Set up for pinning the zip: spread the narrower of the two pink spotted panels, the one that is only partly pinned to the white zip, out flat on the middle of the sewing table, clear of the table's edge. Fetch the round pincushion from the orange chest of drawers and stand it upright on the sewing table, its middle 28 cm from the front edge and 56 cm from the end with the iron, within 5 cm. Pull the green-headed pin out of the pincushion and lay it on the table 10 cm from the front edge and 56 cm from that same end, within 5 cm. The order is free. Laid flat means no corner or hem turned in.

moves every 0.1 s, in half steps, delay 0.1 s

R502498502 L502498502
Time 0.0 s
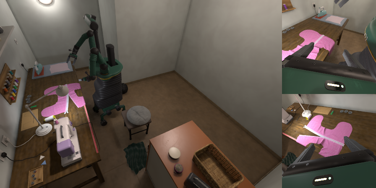C542 R244773701468568434410501545110e326676747 L310790636431549553567516573110e368685630

B505499496
B518497487
L496498501 B533494477
B542492469
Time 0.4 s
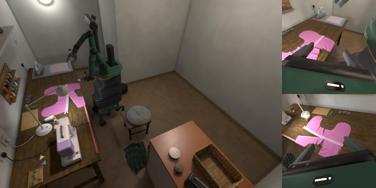C542 R241772703465567435412500547110e323676746 L305789636432549555568517571110e364685628

B545491467
B540492471
B528495480
hold
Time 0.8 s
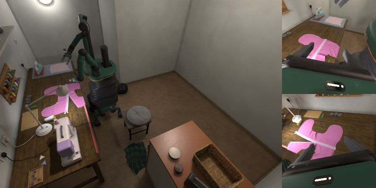C542 R220773706461568438416501555110e309676743 L277790634438549561575515564110e339685622

hold
hold
hold
hold
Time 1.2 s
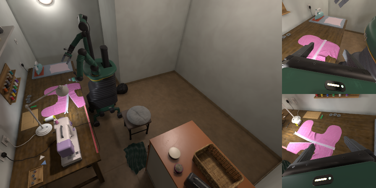C542 R221772708460567438417501555110e307676742 L278789635438549561575516564110e335684621

hold
hold
hold
hold
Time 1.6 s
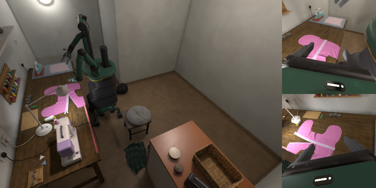C542 R220773707460568439417501555110e307676742 L277790634438549561575516564110e335685620

hold
hold
hold
Le515500492
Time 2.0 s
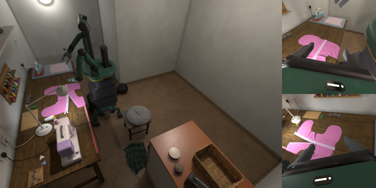C542 R220773707460568439417501555110e307676742 L277790634438549561575516564110e335685620

Le527502488
Le528502488
R502500502500500500460 L504500499500500498460e525502488
R499510504504500497460 L503510495499498494460e514504488
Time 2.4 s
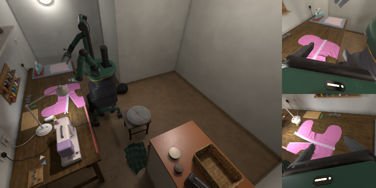C542 R220773707460568438417501555110e307676742 L277790634438549561575516564110e339685619

R495522509507502495460 L505524491498496488460e504506487
R494532513511504492460 L508542489499496478460
R492540515515504492465 L510556482498494470469
R490550516519504491500 L511564476495492466500
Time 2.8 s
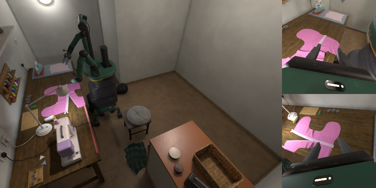C542 R219778709462573443418501557058e303676742 L279797632443556559575507566054e340686615

R487558518521504489500 L510568472493488467500
R483562521523506489500 L509570466491486467500
R481566521523506491500 L507568463489486467500
R478568517523506493500 L504566459487484468500
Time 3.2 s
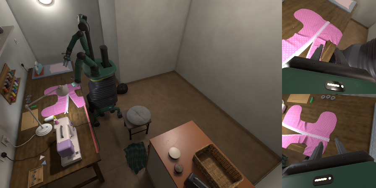C542 R215791712467584457420499559045e293676742 L280812625453571552569492572044e335690611

R476568514523506494500 L499564456485480470500
R473568508522506497500 L495560450484478474500
R470566504520506501500 L488556445482476476500
R467562495517504506500 L483548442481474481500
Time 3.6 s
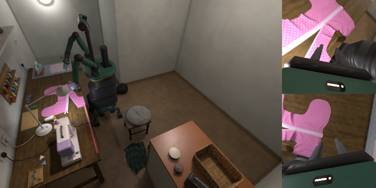C542 R210807714469591472422492562045e277680739 L279826615463584539555486582044e327695608

R468558487513504506500e425536523 L477538443482472485500
R476546485509504505500e429542567 L479524453482476490500
R481530483505502505500 L481510464485480496500
R477518481501502510500 L481504468488482498500
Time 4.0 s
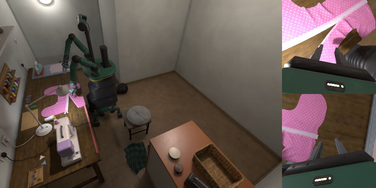C542 R203819711465592481424484563045e262688744 L275834603467591523538491592044e320698607

R476522475499502510500 L476504463488480498500
R470530462498504510500 L464502451486474500500
R468536448494504513500 L453500444484470504500
R469534440490504516500 L449500443483468509500
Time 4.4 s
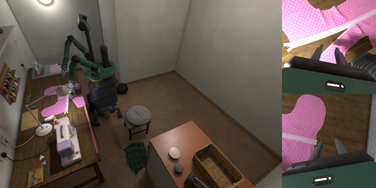C542 R198824706460590482426480564045e250697753 L270835596465593511525498597044e318699607

R474528437488506516500 L452502449483468511500e569546421
R480522432484506517500 L454496448486468512500e589568404
R483516430482506515500 L447490445487468518500
R483512430480506515500 L446490449489468520500
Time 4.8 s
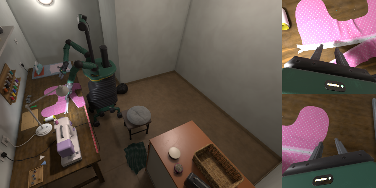C542 R192832691449582475431478569045e238714756 L258836583459591489499511599044e329708594

R486510431478508513500 L445492454489470524500
R488506435477508511500 L445492458492470526500
R491502441477508511500 L448492461492470526500
R494498444475508512500 L450492463494472525500
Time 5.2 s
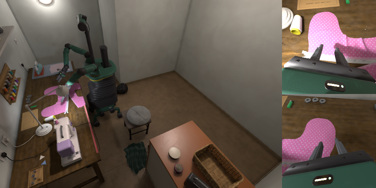C542 R189834678441574468437483575045e231728756 L248836575451584476477515596044e337724583

R496500448475508510500 L455492466494474527500
R495504450477508507500 L457492468494474529500
R491508451479508507500 L457492470497474531500
R485514452479508507500 L459492472497476531500
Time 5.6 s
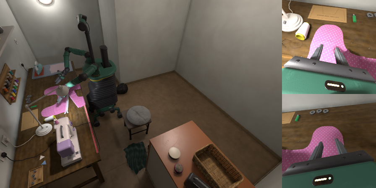C542 R186835664434563460444493582045e227742754 L237835566442571460454511588044e339739578

R480524459483506507500 L457500470496476529500
R476534471491504505500 L449516467498478529500
R473540480496502503500 L447534468497484523500
R476540485498500500500 L449550473498492512500
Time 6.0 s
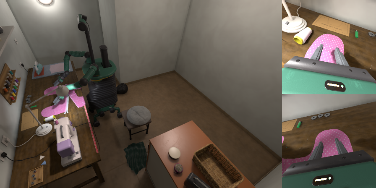C542 R181841656429556457448499585045e225755750 L227838559437559450438501579044e337756577

R478534489 L459552480499496506500
R483526492 L470542488
R491516497 L481524495
R498506500 L492508499
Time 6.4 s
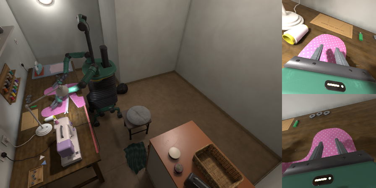C542 R177847654429556457448500585045e225762746 L219847555437557447436500577044e329769580

hold
hold
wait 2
L502494502
R502494502 L502492502
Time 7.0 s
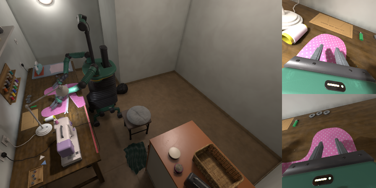C542 R176849654429556457448500585045e226763746 L218849554436556447436500577044e328770581

hold
hold
R500496502 L500496502
hold
R500502502 L500502502
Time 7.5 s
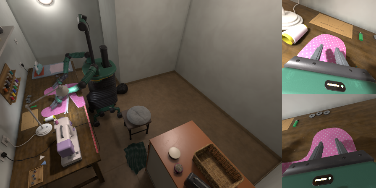C542 R176848654430556457447500585045e226763746 L218848554436556447436500577044e328770580

R502516502 L500514502498500500500
R502528502 L500528502
R500534502 L500536502
R501534504 L502534500
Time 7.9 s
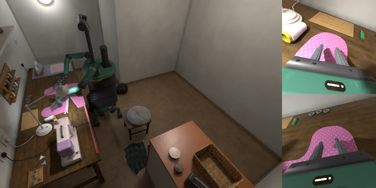C542 R176853654429556457448500585045e226765745 L218853554436556447436500577044e328773581

R502526502 L502526502
R498516498 L500514500
R485504494 L493506497
R474500488 L487500492
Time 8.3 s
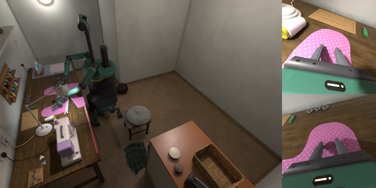C542 R176858653429556456447500585045e227770744 L217858554436556447436500577044e327777583

R461500480 L480500489
R456500478500500500500 L478500485500498500500
R456500478 L476500485
R457500480 L476500485500498500500
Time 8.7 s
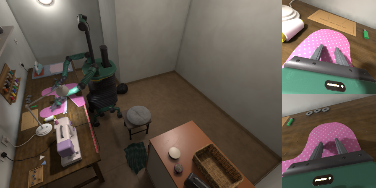C542 R168858649429556456447500585045e227771740 L213858551436555446435500576044e323778584

R456500478 L474500486500498500500
R456500478 L476500485
R456500478 L476500485500498498500
R456500478 L475500483
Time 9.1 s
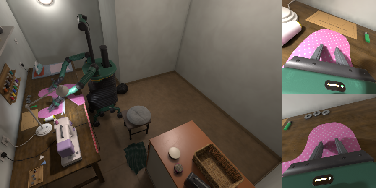C542 R158858644429556456447500585045e227772733 L208858548437555445435500576044e318778587

R456500478 L473500484500496500500
R456500478 L476500485
R456500478 L478500489
R461500480 L480500489
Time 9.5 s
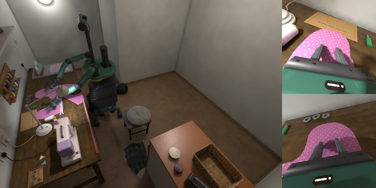C542 R149858639429556456447500585045e229774725 L203858544438555444433500574044e312779590

R467500483 L482500490500498500500
R476494487 L487496494
R491476495 L496484499
R505454509500502500540 L505470503
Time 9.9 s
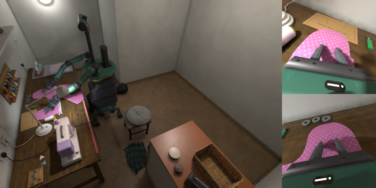C542 R143857636430556456447500585045e233776716 L200858542439555444432500574044e308779593

R523436531497508496540 L515458508502500498500
R536434553497514490540 L526452514
R546450578498520484540e478422568 L535452521503500495500
R553470595497526478528 L544462526505500493500
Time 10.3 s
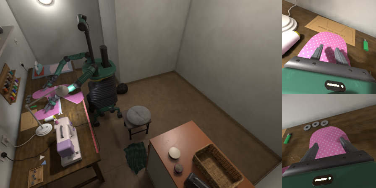C542 R148846643429558460454504589089e227764726 L203850544439557444433500574044e312773588

R555478601496530476500 L555474532507502491500
R555478601496530476500 L564484537509502491500
R557478601497530478500 L570486538510500488500
R558478603497530478500 L570488538510500488500
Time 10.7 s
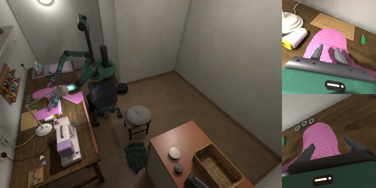C542 R157841661432567471471511595110e225750742 L213845550442562447433501574044e321764582

R558478603496530476500 L570488538510500488500
R557478601496530476500 L570490538510502488500
R557478601496532476500 L570488538510502488500
R557476601496532476500 L570488538508500489500
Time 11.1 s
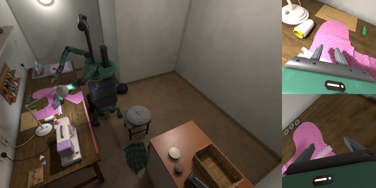C542 R171836685439578484497518598110e228740756 L230843559447571453434501575044e331756578

R559476600496530476500 L570488538508500489500
R559478598496530476500 L570488538510502488500
R559478598496530476500 L570488538510502488500
R561476598496530476500 L570488538510500488500
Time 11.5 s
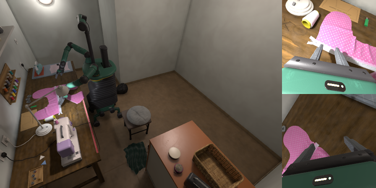C542 R181832703449585493519519596110e234730770 L243841566452577457434501575044e340748577

R561476600496530476500 L570488538510500488500e535468503
R561476598496530476500 L570488538510500488500e535468505
R561476598496530476500 L570488538510502488500e533466507
R561476596496530476500 L570486538508502489500e537462507
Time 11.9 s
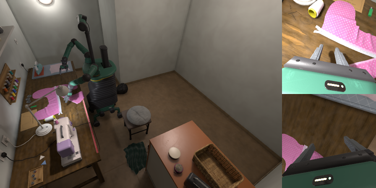C542 R195827726464593500545517588110e246720782 L259839575459584464435501576044e349741577

R561474596495530479500 L570486538508500489500
R563476596494530477500 L568488538510500488500
R563474596496530476500 L566488537510500488500
R553478581497526480500 L555490530509500491500
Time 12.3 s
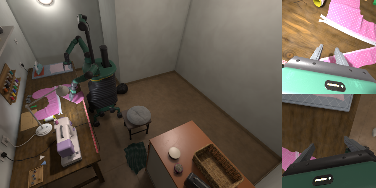C542 R207822746480598503565511575110e261712793 L274836583465589470435501576044e357733579

R531488546498516488500 L531494518
hold
R500498500
L500500498
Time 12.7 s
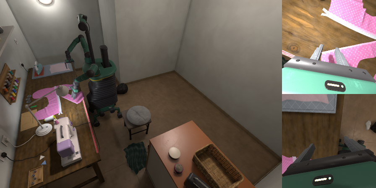C542 R213820754487599503572507569110e269709797 L279835586468590472435500576044e360729581

hold
hold
R504496501 L506496499
R504496501
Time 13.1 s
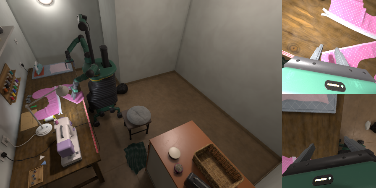C542 R213820754487599504572507569110e269709796 L279835586468591472435500576044e360729581

hold
hold
R523490535499510492500 L522496511502502498500
R544482566498520484500e552498525 L540492522505502495500
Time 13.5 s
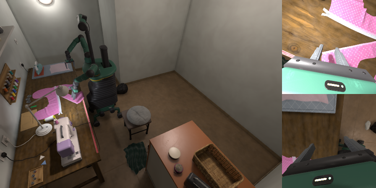C542 R213820755488599504573507568110e270709796 L280835586468591472436500576044e361728581

R544480566496520486500 L542490524505500495500
R531486546497514490500 L531492518503500495500
R513492522 L515496508
hold
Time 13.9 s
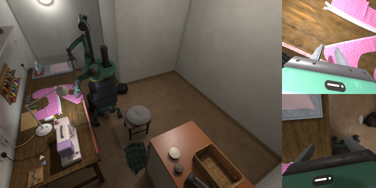C542 R220817766496600502581502559110e279709801 L287834590470592475436500577044e365725583

hold
hold
R497494494505498503500 L499510504498498502500
R489492483507496507500 L491526507495494505500
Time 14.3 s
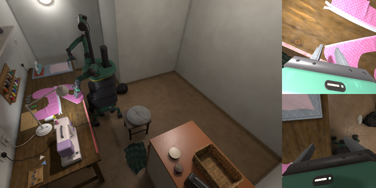C542 R220817767497600503581501559110e280709801 L287835590471592475436500577044e365724584

R477488469512492514500 L483546511491490509500e483586468
R466486459517490520500 L478560513490488512500e471612470
R462482449520488523500 L476566516488486514500
R460482447522486525500 L476564518488486514500
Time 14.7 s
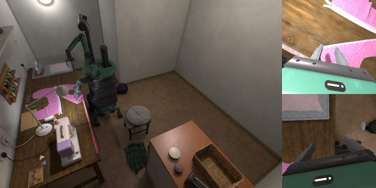C542 R214815760485598513577503564110e275704795 L283846593467589468430501572044e361740578

R458480450522486525500e451480445 L482554517490490512500
R458480450522486525500 L490544512493494507500
R460480449520486525500 L495532507
R460480447520486525500 L498522502498500502500
